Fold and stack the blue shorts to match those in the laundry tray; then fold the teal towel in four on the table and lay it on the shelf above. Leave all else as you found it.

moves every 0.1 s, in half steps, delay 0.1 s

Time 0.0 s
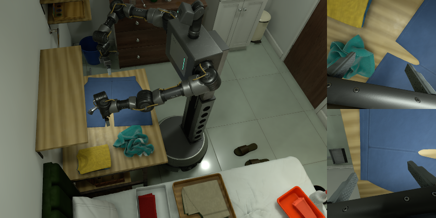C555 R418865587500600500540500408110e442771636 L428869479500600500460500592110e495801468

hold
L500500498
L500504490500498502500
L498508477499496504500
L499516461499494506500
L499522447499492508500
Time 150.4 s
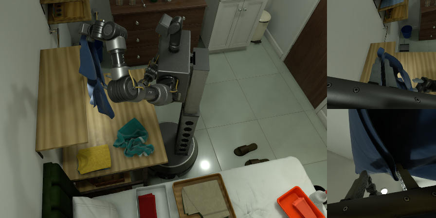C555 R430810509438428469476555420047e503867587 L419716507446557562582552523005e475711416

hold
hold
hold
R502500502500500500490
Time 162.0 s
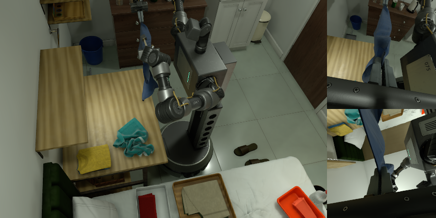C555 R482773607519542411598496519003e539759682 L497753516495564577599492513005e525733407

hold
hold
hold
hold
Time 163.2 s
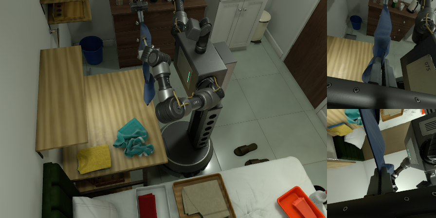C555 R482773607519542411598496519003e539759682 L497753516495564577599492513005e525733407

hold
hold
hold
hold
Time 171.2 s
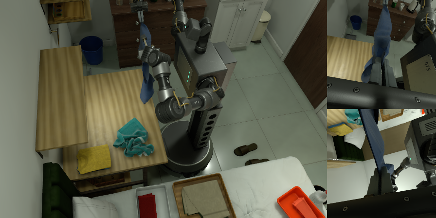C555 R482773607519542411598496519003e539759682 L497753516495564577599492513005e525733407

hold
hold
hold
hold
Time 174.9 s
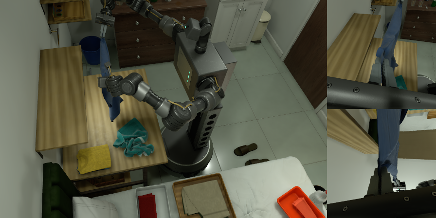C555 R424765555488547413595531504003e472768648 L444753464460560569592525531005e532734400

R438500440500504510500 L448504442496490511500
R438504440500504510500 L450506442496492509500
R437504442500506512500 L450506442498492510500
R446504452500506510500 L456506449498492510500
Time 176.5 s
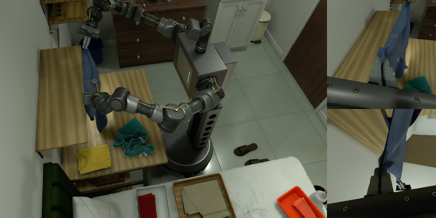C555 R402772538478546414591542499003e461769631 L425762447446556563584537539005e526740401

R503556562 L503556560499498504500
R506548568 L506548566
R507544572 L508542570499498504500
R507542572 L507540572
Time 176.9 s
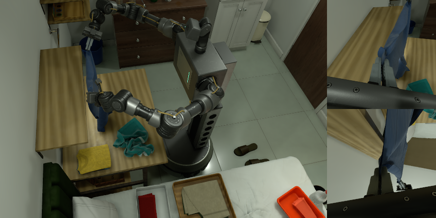C555 R403785551478546414591542499003e468778644 L425775460444555562583539540005e524749398

R509544571 L508546569499500504500
R513552563 L509552563
R516558556 L510556555500502502500e485528505
R520566548502500498500 L510562547500504502500e485530505
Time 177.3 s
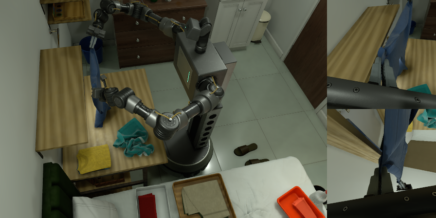C555 R405794563478546414591542499003e474781651 L427784473443554561582541540005e522754399

R521568542503500496500 L511566541502506500500e485536503
R521572538503502494500 L510570534502508498500
R522572536503502494500 L509570530502508498500
R522572535503500496500 L509568528500508500500
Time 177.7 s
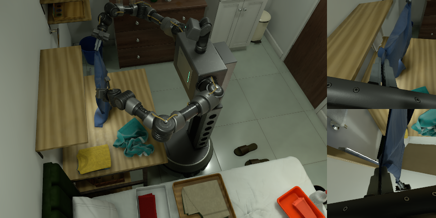C555 R409810573478548415592540499003e483787659 L429799482446554565584540537005e517763401

R523574533503500496500 L511570528500506500500
R525576533503500496500 L509568528500506500500
R525574533503502494500 L509570528500508500500
R522572535 L509568530502508500500e488538512
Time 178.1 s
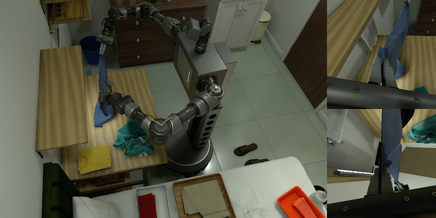C555 R413823579480550416593537500003e487789663 L431812488449554567585540533005e515770402

R522572535503500496500e523504516 L508570532500508498500
R521572538503498496500 L506566534498508498500
R519568542505498497500 L503564537498510498500
R521576540 L505572540499510496500
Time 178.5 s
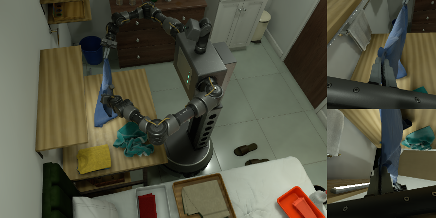C555 R418840587482552416594534501003e492791666 L432827495454554570588539527005e511780407

R517572542503498496500 L503566541499512496500
R519572542503498496500 L503566541499512496500
R519570542505498497500 L503566539499510496500
R523572541505498497500 L505566538499510496500
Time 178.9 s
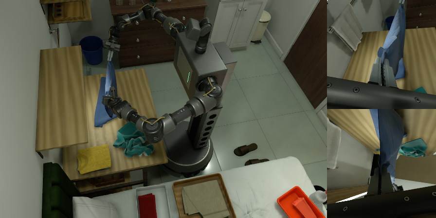C555 R422853595484553417595532502003e494794667 L432840503461556573591537521005e507786412

R526570537505498497500 L510564534498510498500
R530570534 L515564531498512498500
R537570529504496499500 L522566524496514497500
R544566524505490507500 L531564518495518503500
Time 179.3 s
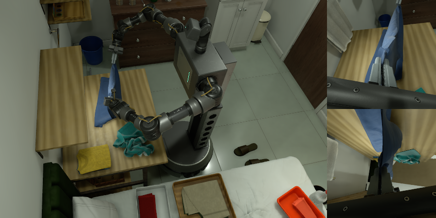C555 R428870603486556418595530505003e496798667 L435855511469558576593534512005e504795421

R550560517505482515500 L538558513494522513500
R556558514506478521500 L550556507492524519500
R561554509506476523500 L558552506492526519500e507514493
R566552506506476523500 L566552504491526519500
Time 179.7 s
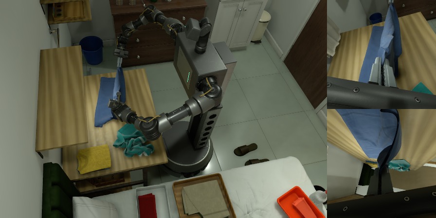C555 R438883607491558419590540518003e499800668 L444868513476559577590543495005e505801421

R568550506506476523500 L566550504491526519500
R566548506506474523500 L568550504492526519500
R564546506506474525500 L568548504492526519500
R560542505506476525500 L566548504490526521500
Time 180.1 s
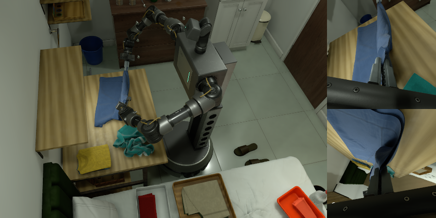C555 R450892607494559420579552533003e501801669 L455877514482560578582553479005e506803420

R558540506506476525500 L558544504488526522500
R552536505504476525500 L558544506488526522500
R550536507504478525500 L555544508488524520500e499508508
R550534505504478523500 L554544506488524520500e496504509
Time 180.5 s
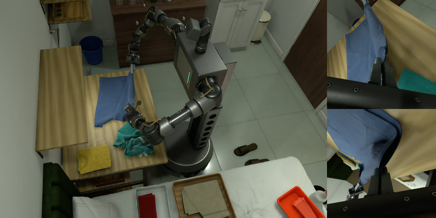C555 R462900608497562421561563547003e503803670 L468886515486563576568562460005e508806419

R550532505504476523500 L554540506486524522500e499508508
R548528505502476525500 L554540506486524522500e501512508
R544524506502478525500 L552538505488524522500e498512510
R536520504503482519500 L540530505491518519500e501512506
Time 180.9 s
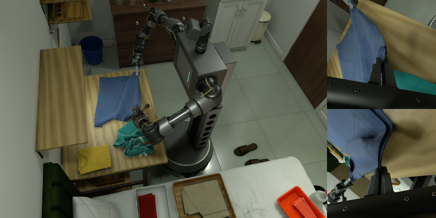C555 R473908609500563422539572558003e506805670 L480896516489569572547567443005e508809421

R522514502502488513500 L528518503494512511500e504514503
R512506500501494506500 L516508501495506505500e504510501
R504502501 L506504499
hold
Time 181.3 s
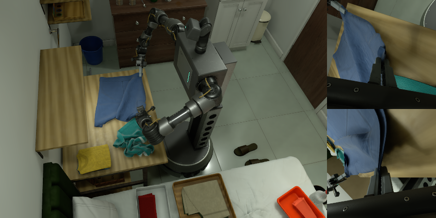C555 R477910610500564423529574561003e506805670 L486899517490571570537568437005e508811421

hold
hold
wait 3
R506500503501494504500 L515506505498504502500
R513502504501488508500 L533514510493506503500e505516505
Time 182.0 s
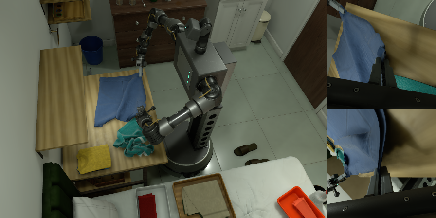C555 R477910610500564423528574562003e506805671 L486900517490571570537568437005e508811422

R521504510500484510500 L552522516489508504500e509528506
R525504511498480510500 L562524517485508505500
R526504513500478512500 L569526521485508505500
R526504513500478512500 L571524521485508505500
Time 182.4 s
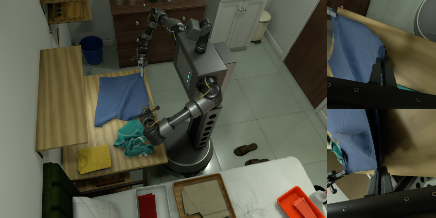C555 R481911611504564423517575564003e506805671 L495903520491575565532564430005e509815423

R526504513500480512500 L573522521483510503500
R526502511500482510500 L571518521483510503500e505532527
R526502511501486508500 L573516521485508503500
R526504511501492504500 L573514521487506502500
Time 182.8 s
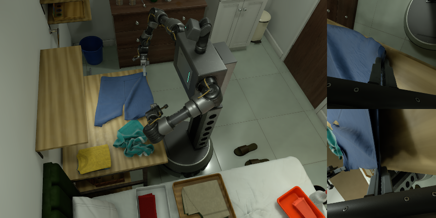C555 R486912614510565424502576565003e506804671 L509908524492582557525557422005e509820429

R527504509501496504500 L573514521486506501500
R525502509503496505500 L571512523486506501500
R527502509503494505500 L571510523487506502500
R525502507501494504500 L571510521487504502500e514544545
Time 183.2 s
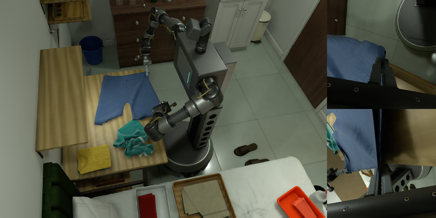C555 R491912615511566426496575566003e507803672 L524911528493587549521549415005e510826436

R522502504501496504500 L556506516489504502500e516540537
R516500503 L543502512492502501500e508524534
L521500506
L508502501
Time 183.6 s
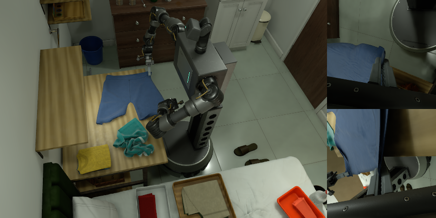C555 R496913616512567427492574567003e508802672 L536912532493590543518543412005e512833444

hold
R500500500
L500500498500502500500
hold
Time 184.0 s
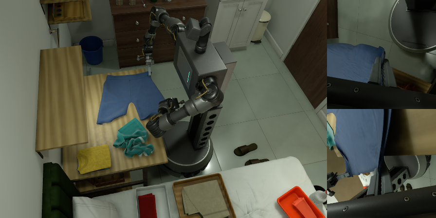C555 R496913617512567427492574567003e509802672 L537912532493590542518543411005e512834445

hold
R506500509 L508500510498500498500
R513500519502498500500 L516500521499500496500
R521500532 L526500535499500492500
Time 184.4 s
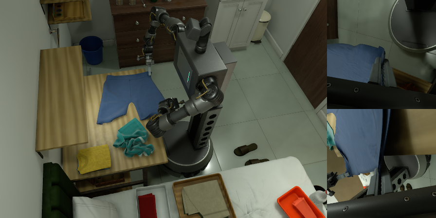C555 R496913617512567427492574567003e509802673 L537912532494591542518542411005e512834446

R523500539502498500500 L531500540498500489500
R527500541502498500500 L535500545498500489500
R527500543502498500500 L537502545498500489500
R527500543502498500500 L535502545497500491500e512522555
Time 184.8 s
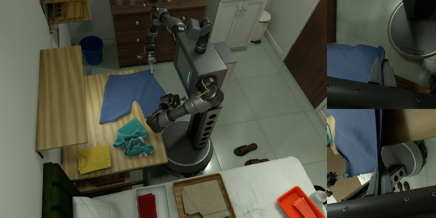C555 R501913624513568428492573568003e510800674 L543913540499591541520540411005e512836456

R527500541502496500500 L533500545497498491500e522530549
R523500533 L528500536497500491500e521526538
R514500523502498500500 L520500524497500493500e513514529
R508500512 L510500512e503504517
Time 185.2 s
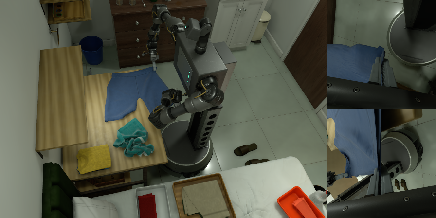C555 R507913633514569429490572568003e512799675 L550913549506592539523537410005e516842467

Le501500506
hold
hold
hold
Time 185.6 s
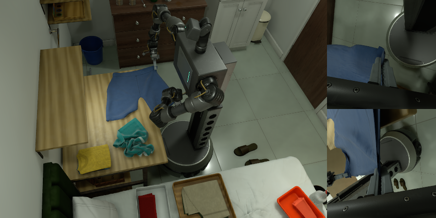C555 R507913634515569429490572569003e512799675 L551913550506592539524536410005e516842467

R496504499502502502500 L496512497498498500500
R490510498 L491526496496496499500
R487516496504502501500 L485542493494496499500
R485520495506502499500 L479552492492494499500e520522500
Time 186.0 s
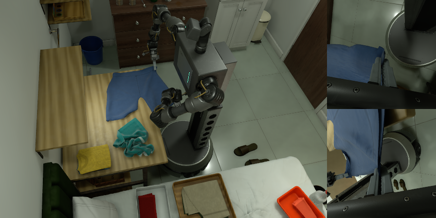C555 R506915634513570430490571569003e512799675 L550916550506593537526535410005e517843467

R483520495506502499500 L477558492490494500500e531530497
R483520495506502501500 L477558492490494500500
R483522495506502501500 L477558492492492501500
R485522495506502501500 L479554492492492501500
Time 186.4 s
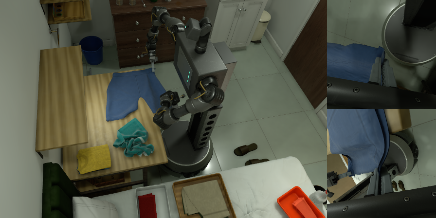C555 R503919633513573432491569572003e511802673 L545928549505595531530529409005e522848467

R486516497 L483544495492494499500
R490510498504502501500 L486530497
R494506499 L492516497498498500500
hold
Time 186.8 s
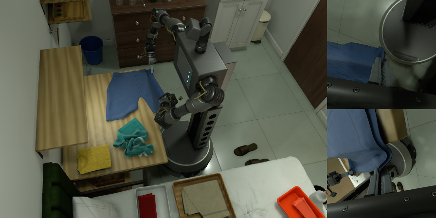C555 R500922632512574434492567574003e510805672 L541937548504596528533525409005e524849470

hold
hold
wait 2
R502498502500500500512 L500500500498500500512
R501496504498498498500 L500498500498500502500
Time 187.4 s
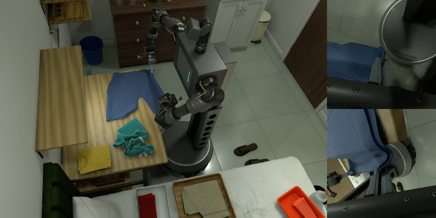C555 R500923632512575434492567574003e510806672 L542937548504596528533525409005e525850469

R501494506498498498519 L498496500498500502517
R499494504
hold
hold
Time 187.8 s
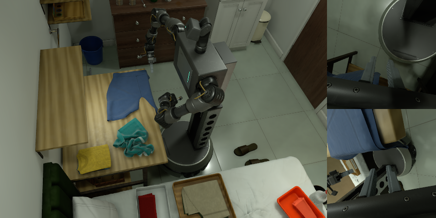C555 R500922633513574434493567574022e510805672 L541936548503596526533524409025e524849470

R500498502502500498506 L500496500500498500506
R496484511505504497500 L501476494500494500500
R491468525507508495514 L503452484500490500512
R486448534510512492500 L501426474500482500500
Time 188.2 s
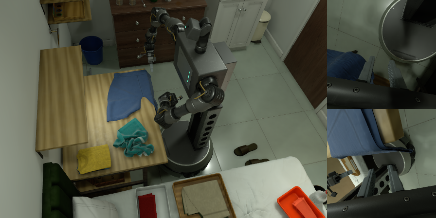C555 R500920635513575435495566575035e510804673 L541933547503596526536524410038e524849470

R483436538512516490505 L498412467498478498504e476480475
R485434526515522486500 L488408465500474498500e469472478
R489444506515526484503 L478416465501472496503e465466479
R483450491515530482500 L465424467503470496500e449446479
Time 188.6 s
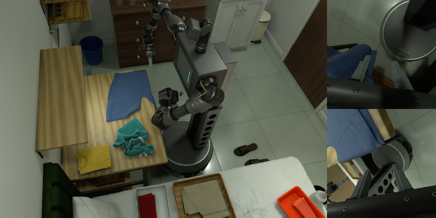C555 R496906641511580441513557581050e512788677 L539913540499596527552524418050e518844463

R478452486515530482500 L455430465503472496503e437424478
R471456479515530482500 L448438462503474496500e432410473
R470464476515530482505 L444444461503472494500e448420462
R468472474515532482500 L446454462503472494500e468442452
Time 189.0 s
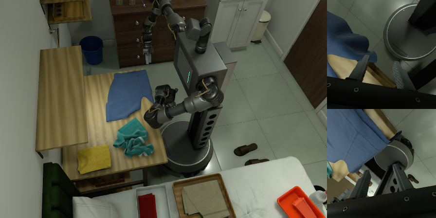C555 R491897637509585448537545581055e514780678 L529900533495596529568524431053e506828457

R469476472515532482500 L448464460505472495503e488462445
R471484468513532484500 L452476461505470495500
R472490466510532488500 L454482461503464494500
R474492465510534490500 L458486460503462494500
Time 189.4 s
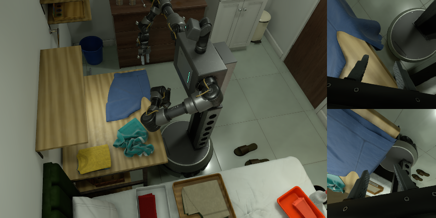C555 R485894631508589455560532573055e513780678 L518894525493595530583523449056e504821446

R475494461508534489503 L460490460503462494500
R476496455508532489500 L462490461503462494500
R476496451508532489500 L462490461503462494503
R477496449508534489500 L463492459503462494500
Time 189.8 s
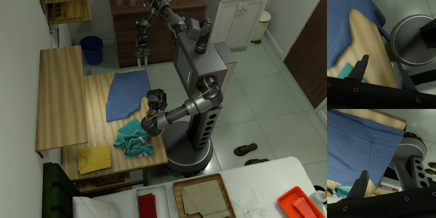C555 R480893622505591459578523559058e511783677 L511892517488595529594520473057e505819437

R477496447508534489500 L463494459503462492500
R477496447508534489500 L463494459503462492500
R477498447510534490500 L465494459505462495500
R479498449510534490500e465526479 L467494459505462495500
